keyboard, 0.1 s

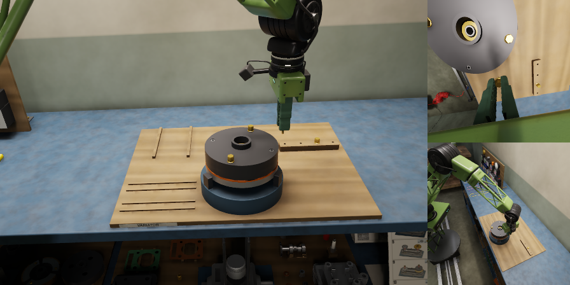R 135 393 704, 0 100 0, -5 0 100, 11. Base. Camera 538, -2 51 86, 100 4 0

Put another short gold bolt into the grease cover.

> a7 r3 s12 q6 x10
